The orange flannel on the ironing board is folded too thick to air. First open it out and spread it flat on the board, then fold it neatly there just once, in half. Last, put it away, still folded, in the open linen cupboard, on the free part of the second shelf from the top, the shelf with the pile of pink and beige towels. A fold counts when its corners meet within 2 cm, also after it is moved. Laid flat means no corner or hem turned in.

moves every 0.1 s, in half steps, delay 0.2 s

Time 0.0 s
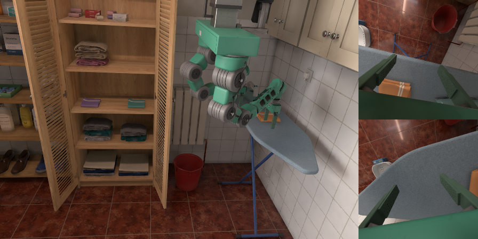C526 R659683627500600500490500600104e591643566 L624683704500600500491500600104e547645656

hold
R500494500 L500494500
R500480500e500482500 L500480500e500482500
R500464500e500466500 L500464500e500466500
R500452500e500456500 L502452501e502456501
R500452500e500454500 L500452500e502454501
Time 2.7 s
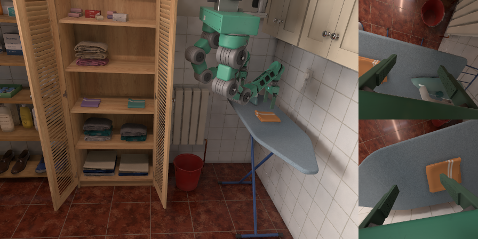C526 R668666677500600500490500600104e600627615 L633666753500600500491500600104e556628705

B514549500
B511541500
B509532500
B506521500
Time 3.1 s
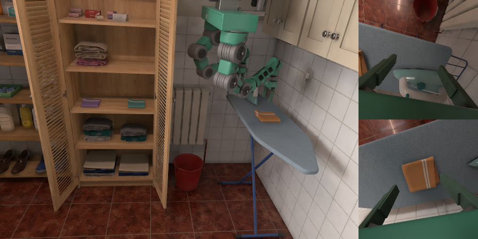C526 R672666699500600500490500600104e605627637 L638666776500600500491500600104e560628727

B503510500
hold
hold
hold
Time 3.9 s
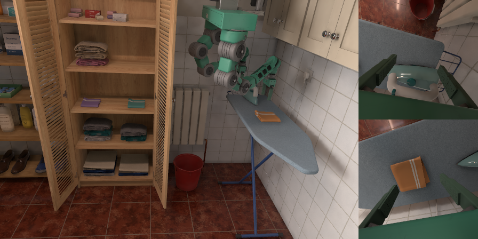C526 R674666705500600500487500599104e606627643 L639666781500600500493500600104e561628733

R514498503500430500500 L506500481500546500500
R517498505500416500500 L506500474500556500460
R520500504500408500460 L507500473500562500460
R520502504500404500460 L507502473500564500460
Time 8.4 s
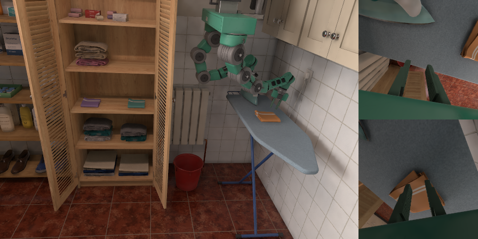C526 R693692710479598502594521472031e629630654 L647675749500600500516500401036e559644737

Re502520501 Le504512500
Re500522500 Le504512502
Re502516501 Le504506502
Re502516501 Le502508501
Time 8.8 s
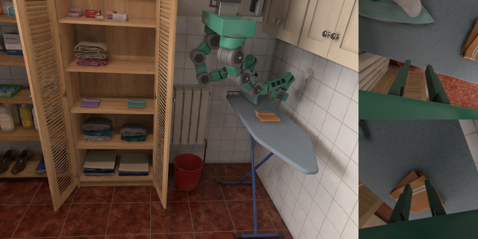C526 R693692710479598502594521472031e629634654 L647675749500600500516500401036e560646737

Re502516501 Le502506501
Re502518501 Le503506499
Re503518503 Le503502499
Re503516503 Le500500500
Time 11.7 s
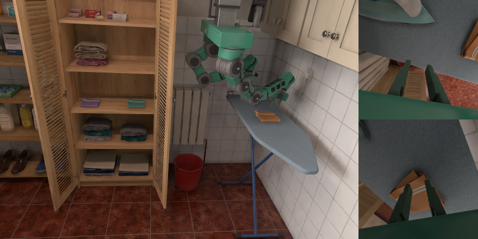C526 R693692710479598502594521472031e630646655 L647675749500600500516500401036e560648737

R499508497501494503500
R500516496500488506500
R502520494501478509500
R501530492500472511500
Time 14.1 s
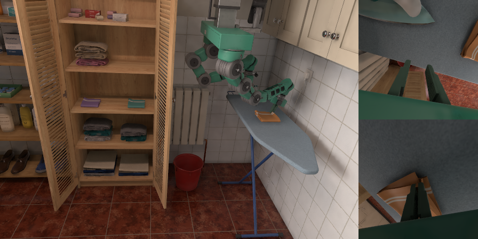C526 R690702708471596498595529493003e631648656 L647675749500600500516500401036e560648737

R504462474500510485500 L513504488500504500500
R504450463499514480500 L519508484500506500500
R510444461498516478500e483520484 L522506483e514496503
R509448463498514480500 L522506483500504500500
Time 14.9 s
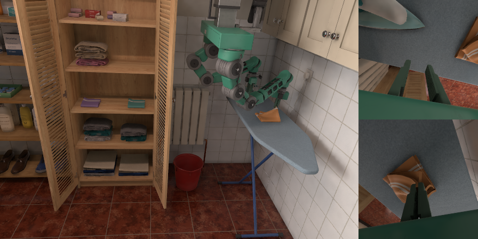C526 R693684694495600500596504473003e621654646 L655677743499600500511500401036e567648739

R516464420499550497500 L552502457
R517472416500552500500 L556502452
R520478415500554500500 L562504448
R521494416498554499500 L564506444
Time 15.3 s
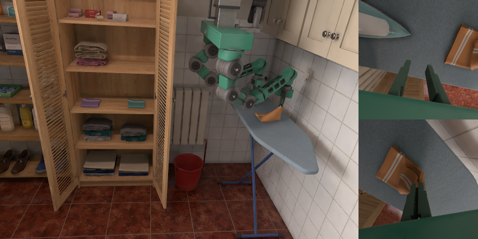C526 R696676677500600500581501442003e618649639 L666678734500600501510501400036e578648738

R523508417498556499500 L567508441
R523520417500558500500 L573510437
R523526417500556500500 L575512433e569482479
R520534420498554499500 L572514430e566482475
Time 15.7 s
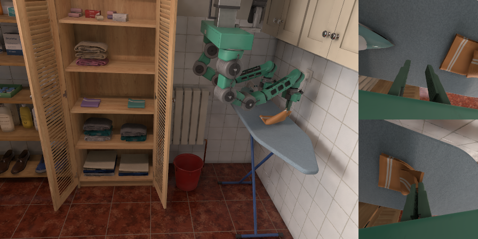C526 R701677659500600500551500414003e617648633 L680680721500600501510501400036e592647735

R516540424498550499500 L567520426
R505552429500546500500 L562528424
R497552434500542500500 L556530428
R486556440500538500500 L544534436
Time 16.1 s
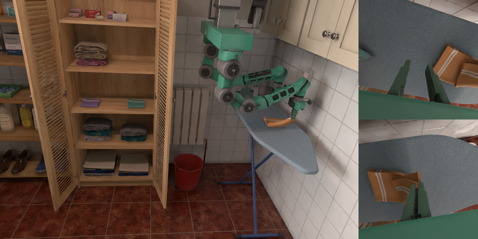C526 R705685643500600500516500401003e616653627 L695684706500600501510501400036e607643729

R481548451498532499500 L530534448
R481534466498524499500 L519526465
R487520479500516500500 L510518480
R495508491 L505508493
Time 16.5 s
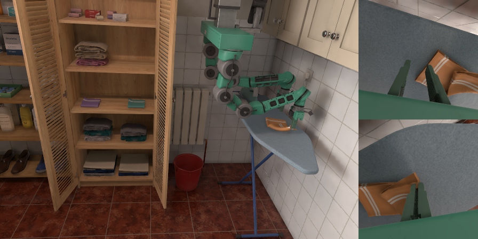C526 R701696632500600500492500400003e610658624 L702690694500600501510501400036e614642724

hold
hold
hold
hold
R500502500
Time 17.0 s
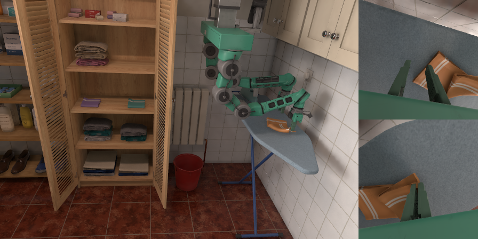C526 R700697631500600500489500401003e609658624 L703691693500600500510500400036e614642724

R502506501
R504508502
R504510502
R505510504500502500500
R505510504
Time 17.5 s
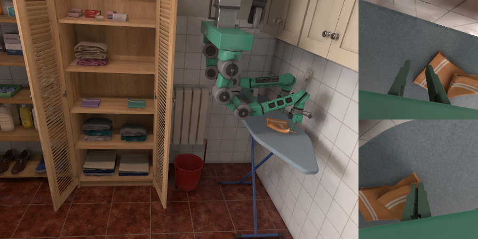C526 R701698631500600500489500401003e610658624 L703691693500600500510500400036e614642724

R505508504
R506510502
R505510504
R505510504
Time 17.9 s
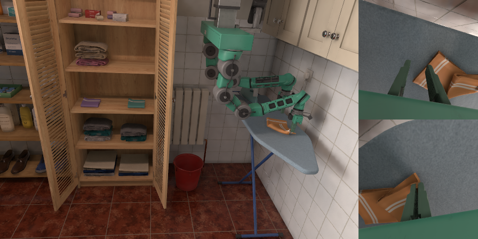C526 R702700632500600500489500401003e610659624 L703691693500600500510500400036e614642724

R503510503
R504510502
R506510502
R505510504500500500500
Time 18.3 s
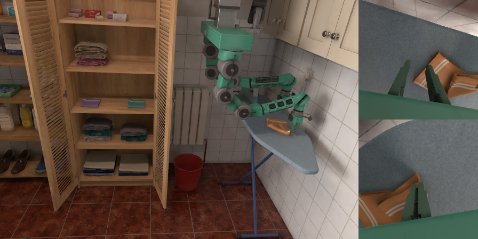C526 R703703632500600500489500401003e611659624 L703691693500600500510500400036e614642724

R505510504
R502510501
R500508500
R500498500
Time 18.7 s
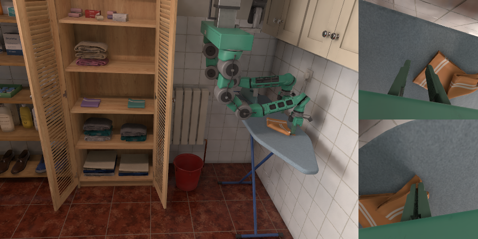C526 R704705633500600500489500401003e612659624 L703691693500600500510500400036e614642724

hold
hold
hold
hold
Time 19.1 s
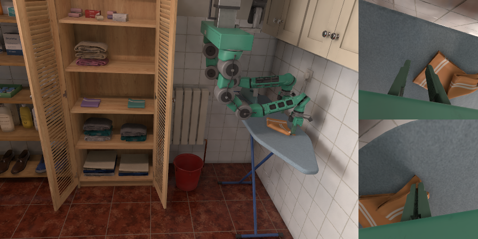C526 R704704633500600500489500401003e612659624 L703691693500600500510500400036e614642724

hold
R499500497500500500513
R499498493
R499498491
R499498493
R500498496
hold
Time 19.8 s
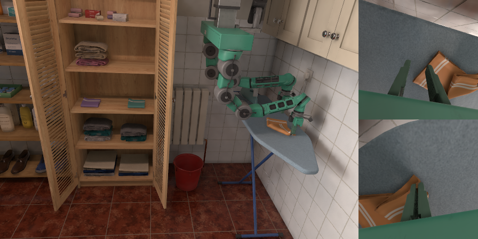C526 R704704632500600500489500401005e611659624 L703691693500600500510500400036e614642724

hold
hold
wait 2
R500498500501500507500
R500498500502500516500
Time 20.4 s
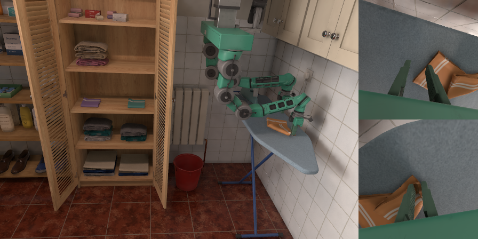C526 R704704631500600500489500401016e611659624 L703691693500600500510500400036e614642724

R503496499502500522500
R502496501502500527500
R500494500503500525500
R502494501502500520492
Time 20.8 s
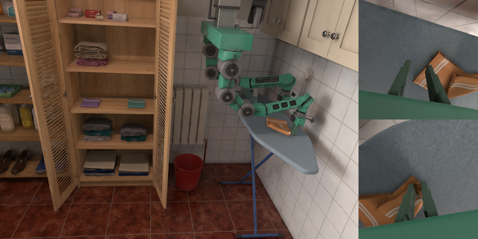C526 R704703631487599501489500401016e620653624 L703691693500600500510500400036e614642724

R501498503502500512492
R500500504500500504492
R498500504500500500500
R499500502500500500495
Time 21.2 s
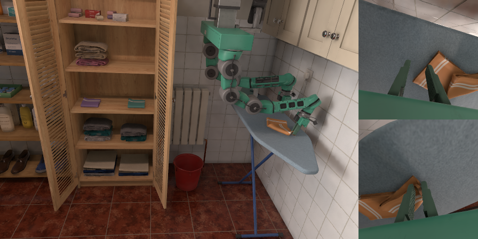C526 R704702632475597502489500401013e626649624 L703691693500600500510500400036e614642724

hold
hold
hold
hold
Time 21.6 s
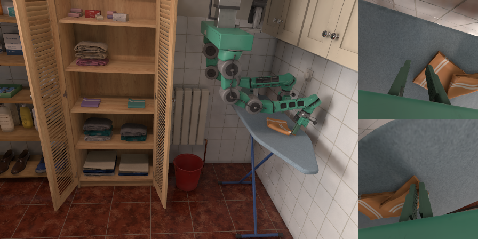C526 R704702632475597502489500401005e626649624 L703691693500600500510500400036e614642724

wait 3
R500500500500500500490
hold
hold
R499494502502502496500 L502498496500500500497
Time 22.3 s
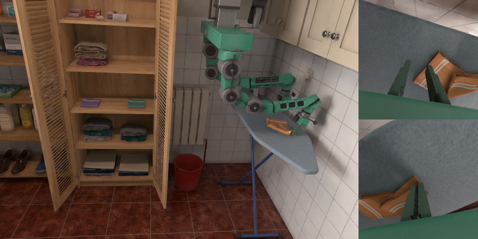C526 R704702632475597502489500401004e626649624 L703691693500600500510500400036e614642724

R497486501504502491500 L501496492
R493476497508506486500 L504494480
R487470495509510482500 L507492468
R480464490511512479500 L510490450
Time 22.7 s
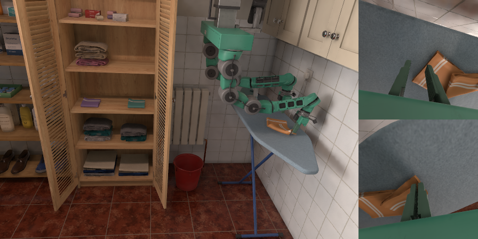C526 R703699632481598506487503401003e622650623 L703691692500600500510500400033e615641723

R473464487511514479500 L512490434
R465470481513518479500 L515492415
R458476476514520482500 L517492405
R452486474514522486500 L517496401
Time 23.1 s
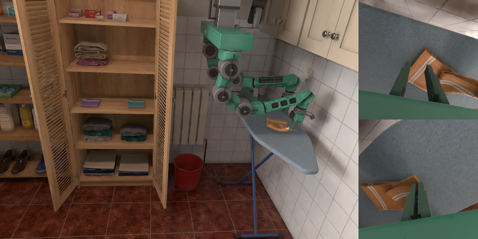C526 R698692629498599515478514404003e608655621 L706689678500600501510501400033e620636716

R450494473513524490500 L514502402
R452502476513522495500 L511504409
R455508477510520496500 L509506419498500499500
R466508484508514497500 L509506441
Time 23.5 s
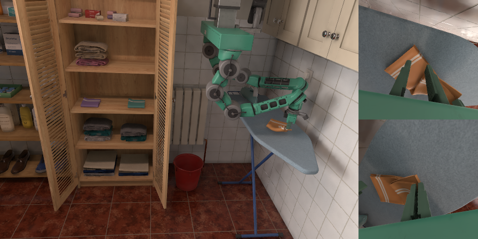C526 R687690624510597523464525410003e592659620 L709689657500600501510501400033e628627705

R479506489505508498500 L506504464
R491502496 L503502482
R496502498502502501500
hold
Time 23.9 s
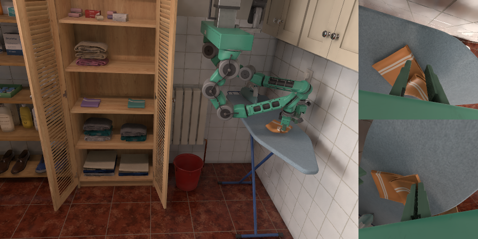C526 R682691621514595527458530414003e585660621 L710689648500600500510500400033e631621700

R500500500
R502498501 L501500503
R504492506497494501500 L499498513
R505484513496488500500 L496496526
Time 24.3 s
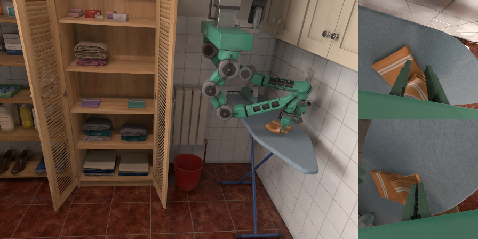C526 R682691621513595527458530414003e585660621 L710689649500600500510500400033e631621700

R512470522493478501500 L490496550
R519460534492468503500 L484494571
R526452543490460504500 L480492587
R530454549488454504500 L480490591500502500500
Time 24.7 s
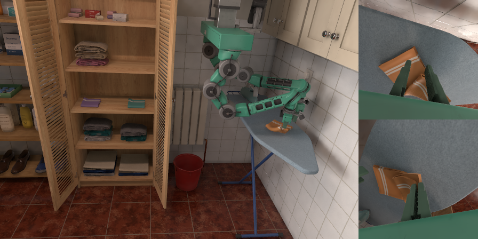C526 R685686625508597524471526408003e591657620 L708689658500600500510500400033e626628706

R534466553487450501500 L477492588
R537480556487448499500 L475492583
R540494560487448499500 L474494578
R542504561488448497500 L477494573
